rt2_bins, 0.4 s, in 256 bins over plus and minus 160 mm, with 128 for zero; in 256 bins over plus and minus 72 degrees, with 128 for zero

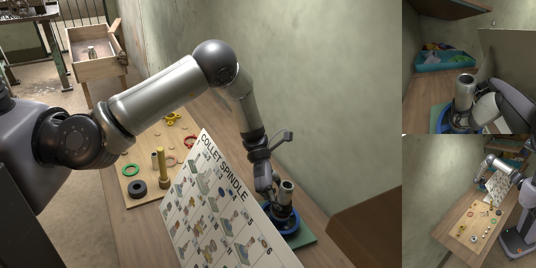R 223 -562 117, -15 -63 -76, -97 22 0, 29, tips 12 11 104, 12 66 105, 6 38 53, -9 36 47. Base. Camera -295 -461 730, 76 17 -62, 21 -98 -1

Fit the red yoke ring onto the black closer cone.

0 142 151 154 128 128 135 89 128 116 128 128 141 128 128 128 132 128 127 132 128 128 128
